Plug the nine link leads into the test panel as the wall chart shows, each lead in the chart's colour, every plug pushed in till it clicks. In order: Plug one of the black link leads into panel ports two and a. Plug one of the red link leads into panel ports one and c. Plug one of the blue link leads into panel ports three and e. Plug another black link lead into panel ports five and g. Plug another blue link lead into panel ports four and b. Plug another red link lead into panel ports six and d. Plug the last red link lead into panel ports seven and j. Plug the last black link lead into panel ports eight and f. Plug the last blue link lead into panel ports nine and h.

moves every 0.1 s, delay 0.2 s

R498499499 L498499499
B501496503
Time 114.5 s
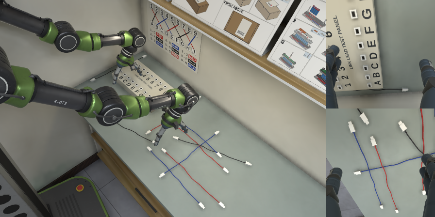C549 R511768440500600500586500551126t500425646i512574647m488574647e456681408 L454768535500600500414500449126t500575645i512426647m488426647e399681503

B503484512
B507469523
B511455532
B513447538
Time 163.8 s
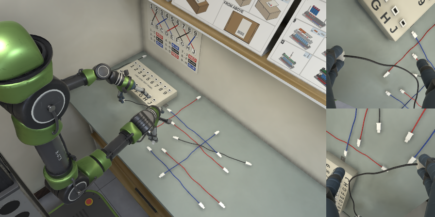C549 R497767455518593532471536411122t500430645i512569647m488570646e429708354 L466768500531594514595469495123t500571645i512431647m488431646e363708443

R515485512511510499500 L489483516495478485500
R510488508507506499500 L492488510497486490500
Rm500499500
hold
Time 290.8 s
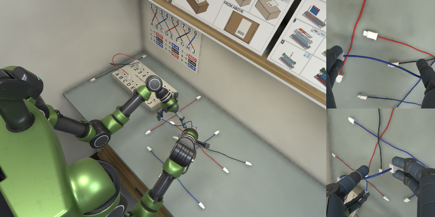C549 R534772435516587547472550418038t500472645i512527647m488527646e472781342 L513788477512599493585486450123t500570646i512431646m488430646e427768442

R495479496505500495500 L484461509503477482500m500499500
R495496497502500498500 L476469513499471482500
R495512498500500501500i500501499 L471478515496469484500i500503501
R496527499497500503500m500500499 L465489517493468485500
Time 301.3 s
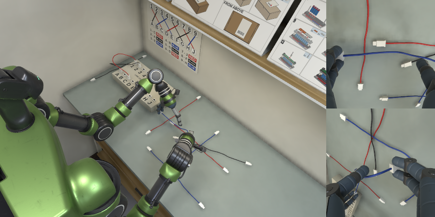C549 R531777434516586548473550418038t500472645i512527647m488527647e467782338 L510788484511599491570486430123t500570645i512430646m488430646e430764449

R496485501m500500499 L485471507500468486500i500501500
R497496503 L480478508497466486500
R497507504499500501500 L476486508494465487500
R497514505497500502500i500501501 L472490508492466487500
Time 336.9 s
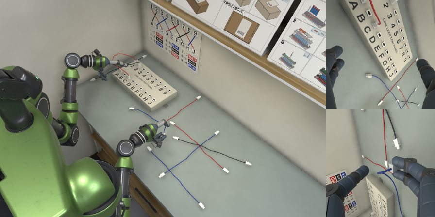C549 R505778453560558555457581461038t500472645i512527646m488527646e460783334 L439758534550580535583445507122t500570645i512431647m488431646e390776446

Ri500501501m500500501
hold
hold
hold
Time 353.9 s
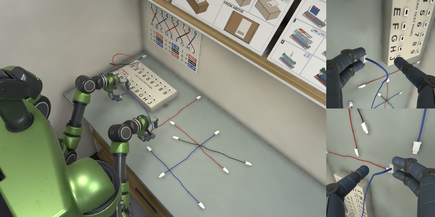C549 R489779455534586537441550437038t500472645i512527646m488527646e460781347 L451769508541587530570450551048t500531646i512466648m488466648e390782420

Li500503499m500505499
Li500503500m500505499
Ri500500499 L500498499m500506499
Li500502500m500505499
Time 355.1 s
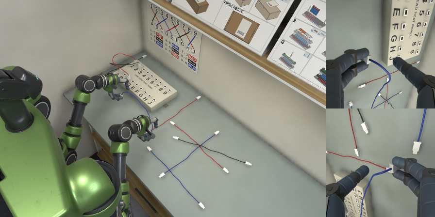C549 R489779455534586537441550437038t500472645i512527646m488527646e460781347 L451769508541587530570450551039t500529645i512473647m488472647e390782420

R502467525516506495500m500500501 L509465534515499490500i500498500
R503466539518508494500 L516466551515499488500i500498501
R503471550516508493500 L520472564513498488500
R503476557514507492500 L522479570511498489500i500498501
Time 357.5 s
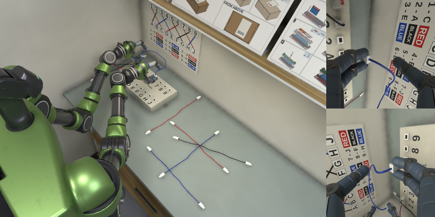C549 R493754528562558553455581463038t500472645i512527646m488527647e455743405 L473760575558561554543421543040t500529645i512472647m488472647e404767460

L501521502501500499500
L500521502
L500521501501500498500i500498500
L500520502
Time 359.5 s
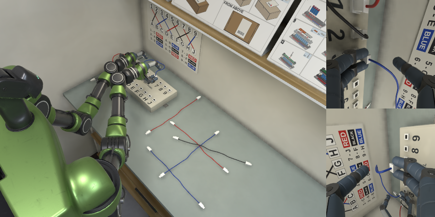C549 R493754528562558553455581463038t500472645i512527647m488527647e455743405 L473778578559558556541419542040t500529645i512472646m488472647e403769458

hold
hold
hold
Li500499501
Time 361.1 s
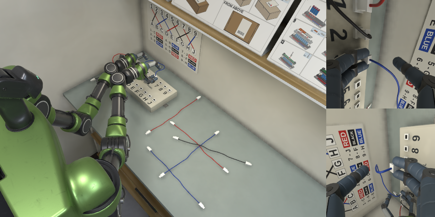C549 R493754528562558553455581463038t500472645i512527646m488527647e455743405 L473780577559558556541419542038t500529645i512474646m488474646e403769458

Rm500500499 Lm500499501
Li500495501
Lm500498501
Li500495502m500497501
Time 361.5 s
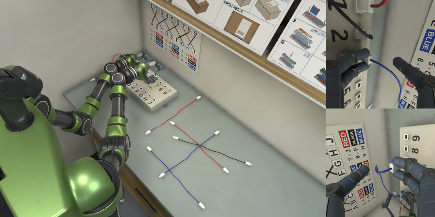C549 R493754528562558553455581463038t500472645i512527646m488527647e455743405 L473780577559558556541419542038t500529645i512474646m488475646e403769458

Li500495501
Lt500485500i500495501
Lt500477497
Ri500499501m500501501 Lt500476495
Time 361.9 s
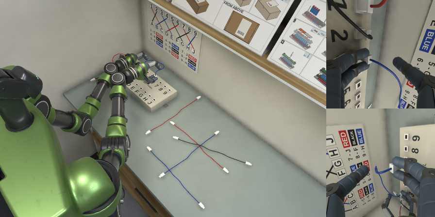C549 R493754528562558553455581463038t500472645i512527646m488527646e455743405 L473780577559558556541419542038t500529645i512473646m488474646e403769458

Lt500477492
hold
Ri500499500
hold
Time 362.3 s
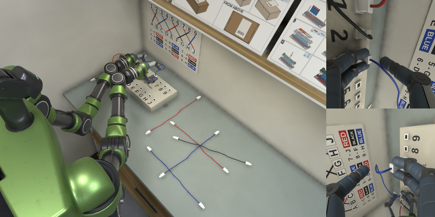C549 R493754528562558553455581463038t500472645i512527647m488527647e455743405 L473780577559558556541419542014t500504641i512473646m488474646e403769458

Ri500500499m500499500 Lt500497499
hold
hold
L500504498
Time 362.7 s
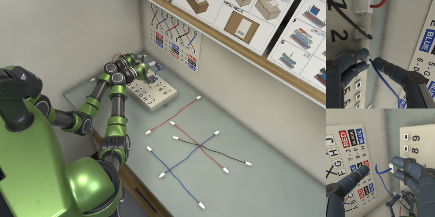C549 R493754528562558553455581463038t500472645i512526647m488528647e455743405 L473780577559558556541419542007t500497638i512473646m488473646e403769458

L500507498
L500509497
L501511497
Ri500501500 L501511498
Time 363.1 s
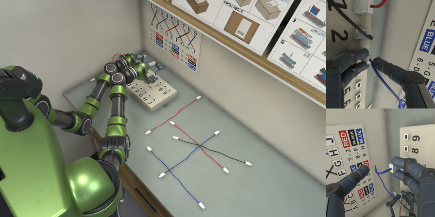C549 R493754528562558553455581463038t500472645i512526647m488527647e455743405 L473780577559558556541419541006t500496638i512473646m488474646e403769458

L501512498
Rm500499499 L501511498
L501509498
hold
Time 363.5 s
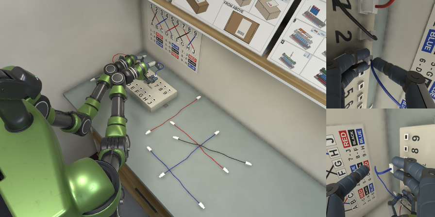C549 R493754527562558553455581463038t500472645i512527647m488527647e455743405 L473782577559558556541419541004t500496638i512475646m488475646e403769457

hold
hold
L501502499t500522507i500502501m500502501
Rm500499500 L501498499t500543507i500493501m500493501
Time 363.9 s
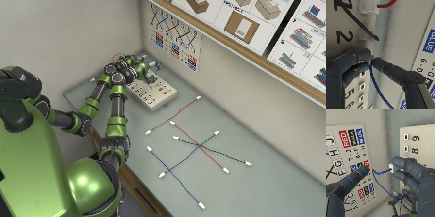C549 R493753527562558553455581463038t500472645i512526647m488527646e455743406 L473783577559558556541419541003t500496638i512476645m488476646e403769457

L500497498t500556504i500482502m500481501
L499495497t500542501i500467501m500467500
Ri500502500m500499501 L498497496t500523500i500461499m500461498
L497497495t500506500i500465496m500465496
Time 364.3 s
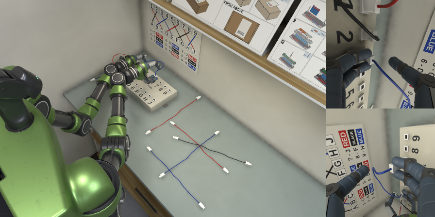C549 R493754528562558553455581463038t500472645i512526647m488527646e455743406 L473782577559558556541419542039t500531646i512475646m488475646e403769457

L497499495i500475497m500476497
L496500495t500499500i500480497m500481497
L496499495m500484498
L496496495i500484497
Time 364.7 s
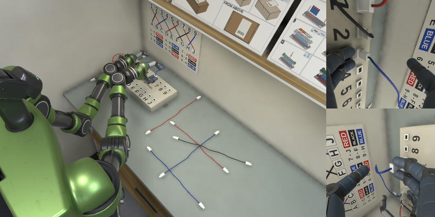C549 R493753527562558553455581463038t500472645i512527647m488527647e455743405 L473780576559558556541418541087t500553645i512450646m488449646e403769457

L496488495m500487498
Ri500499500m500500499 L497481496i500488498
L498475497i500493499m500494499
L499472497i500505501m500507501
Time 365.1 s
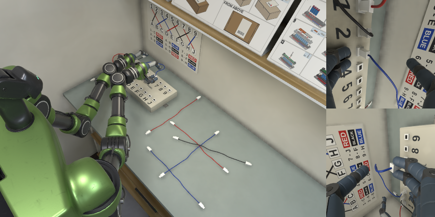C549 R493754528562558553455581463038t500472645i512528647m488527647e455743405 L472778575559558556541419542094t500553645i512441645m488441645e402770456

L500478498i500513502m500513502
L500487498i500513502m500513502
Ri500499500 Li500509502
Li500505501m500504501
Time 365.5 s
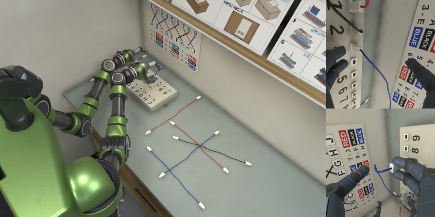C549 R493754528562558553455581463038t500472645i512528646m488526646e455743405 L471771575559559556541419542095t500553645i512440645m488441645e402770456

Rm500501500
hold
R501501497 L497495493501501500500
R504504495i500499500 L492489484503504502500
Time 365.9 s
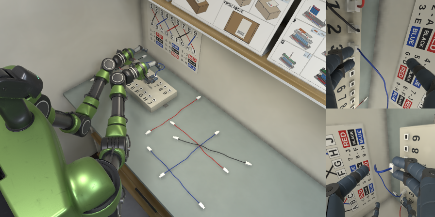C549 R493754528562558553455581463038t500472645i512527646m488526646e455743405 L471770575559558556541419542087t500553645i512449647m488449646e402770457

R508509491 L491481469505509504500
R512512487501500500500 L494473455506515507500
R513514485 L501468444507521510500
R514515485i500498500 L508466439507525512500
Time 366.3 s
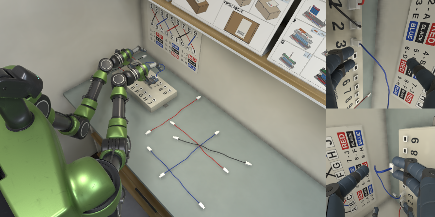C549 R494756527562558553455581463038t500472645i512527646m488526646e456745404 L469766569561558554545419537087t500553645i512449647m488449647e401771454

R513514487 L513467437508527513500
R512513488m500502500 L517469436508527514500
R511512488500499500500 L518470436509527514500
R511512488m500502501 L519470435510527514500
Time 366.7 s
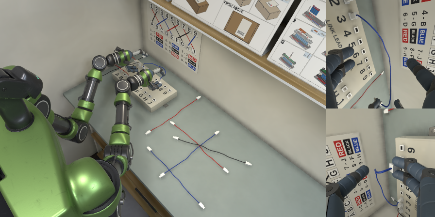C549 R499761522562558553455582464037t500472645i512527647m488526646e458750400 L472756550566562543563424516086t500553645i512449647m488449647e399773450

R511512487 L518470434511526514500
R511513487499500500500 L517470433512525513500
R510511488 L514472438511522511500
R509510489 L510476447510518508500
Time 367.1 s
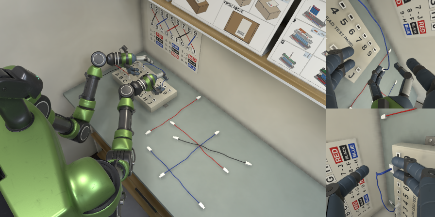C549 R503765519561558554455581463038t500472645i512526647m488528647e460754397 L478747529566569531575435487086t500553645i512449647m488449647e402773451

R507507492 L506482461507512505500
Ri500499500 L503489477504507503500
Ri500500501m500500499 L501495489502503501500
Ri500500501m500499500 L500498496
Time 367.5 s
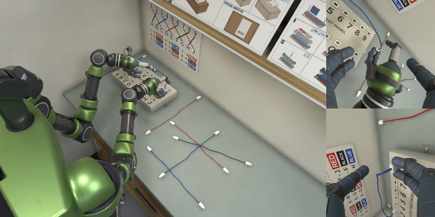C549 R505768516561558553455581462038t500472645i512526647m488528647e461757394 L481740513565572527576444467086t500553645i512449647m488449647e405772451

Ri500500499
Ri500500499
hold
Ri500501500
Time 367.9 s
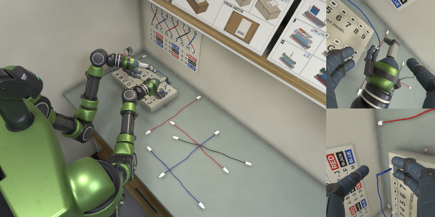C549 R506769516561558553455581462038t500472645i512526647m488527647e461757393 L481739512565572526576445465086t500553645i512449647m488449647e406772451

R500499498
R500498498 L500500499
Ri500501500
hold
R500499498m500499499
Ri500502500 L500499498
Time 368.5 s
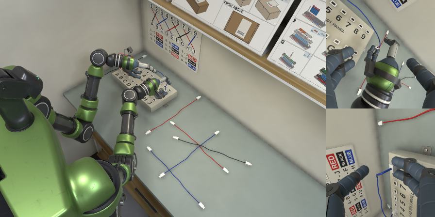C549 R506769516561558553455581462038t500472645i512526647m488527647e461757393 L481739512565572526576445465086t500553645i512449647m488449647e406772451

hold
hold
Rm500499500 B499503500
B497511500
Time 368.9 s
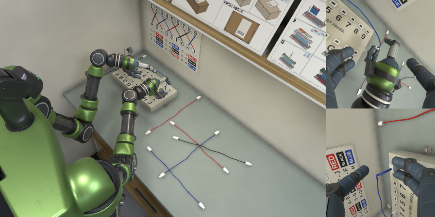C549 R506769516561559553455581462038t500472645i512527646m488527646e461757393 L481739512565572526576445465086t500553645i512449647m488449647e406772451

B494524500
B491537500
B489547500
B487554500
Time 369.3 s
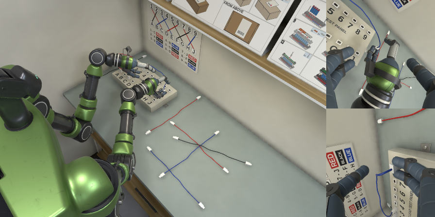C549 R503769517561559553455581462038t500472645i512527646m488528646e457757396 L479739513564572527576445465086t500553645i512449647m488449647e402772453

Rm500498500 B485558500
B485559499
B486556499
B488550500
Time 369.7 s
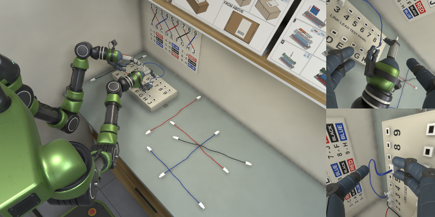C549 R484769531561559553455581462038t500472645i512527646m488528646e439757408 L459739527565572526576445465086t500553645i512449647m488449647e384772466

B490542500
Rm500498500 B492532500
B495519500
hold
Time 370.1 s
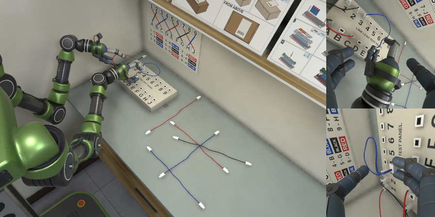C549 R465769544562558553455581462038t500472645i512527646m488527646e421758421 L441739540565572526575444465086t500553645i512449647m488449647e366772478

hold
Rm500498500
hold
hold
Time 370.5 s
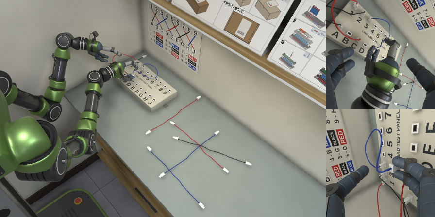C549 R462769546561558553455581462038t500472645i512527646m488527647e417758423 L437739542565572526575445465086t500553645i512449647m488449647e362772481

hold
hold
Ri500500501m500499500
Rm500501500
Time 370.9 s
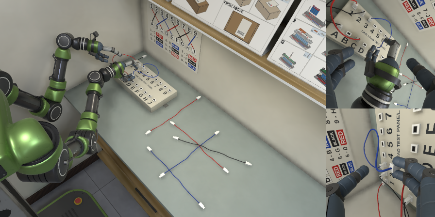C549 R462769546561558553455581462038t500472645i512528646m488526647e417757423 L437739542565572526575445465086t500553645i512449647m488449647e362772481

hold
hold
Ri500499500
hold
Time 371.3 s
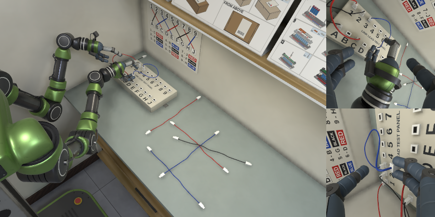C549 R462769546561559553455581462038t500472645i512528647m488526647e417758423 L437739542565572526576445465086t500553645i512449647m488449647e362772481

hold
R503504497500499499500i500499499
R505510496500497498500
R507515496499496498500i500499499
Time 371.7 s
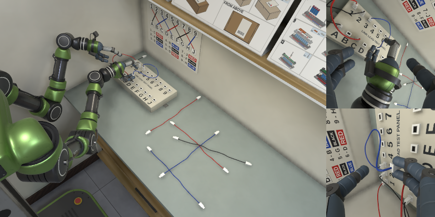C549 R462769546561558553455581462038t500472645i512528647m488526647e417757423 L437739542565572526576445465086t500553645i512449647m488449647e362772481

R507516496499495498500
R507516496499495498500i500498500
R507515496500495497500m500501499
R505513497
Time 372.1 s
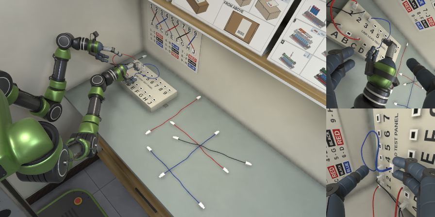C549 R464773545560558555459582460038t500472645i512528646m488526647e418759421 L437739542565572526576445465086t500553645i512449647m488449647e362772481

R502511498500498499500m500502500
R500507498
R500504498
hold
